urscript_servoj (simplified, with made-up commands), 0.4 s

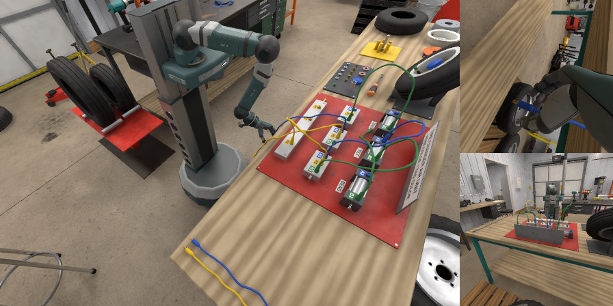R joints -20 89 117 -80 -66, 438 113 696, 67 -34 -66, 38 92 -9, 40, tips 15 19 124, 24 74 126, 6 74 126. Torso joints 738. Base. Camera 808 -576 1570, -45 44 -78, 77 63 -8
servoj([-0.3521, 1.5545, 2.0365, -1.4036, -1.1553])
rq_move(148)
set_thumb([0.015, 0.019, 0.124])
set_index([0.024, 0.074, 0.126])
set_middle([0.006, 0.074, 0.126])
set_torso([0.738])
set_base([0.000, 0.000, 0.0000])

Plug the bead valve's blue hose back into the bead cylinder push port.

servoj([-0.3420, 1.5513, 2.0263, -1.3898, -1.1557])
rq_move(149)
set_index([0.024, 0.074, 0.125])
set_middle([0.007, 0.074, 0.125])
set_base([0.000, 0.000, 0.0001])
